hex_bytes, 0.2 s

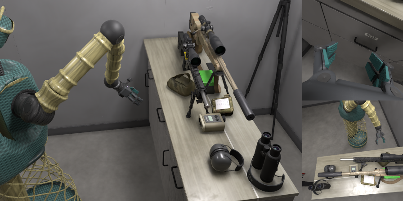R -99 1157 1602, 67 71 21, 30 0 -95, 90. Camera 2076, 0 59 81, 100 1 0

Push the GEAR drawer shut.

done
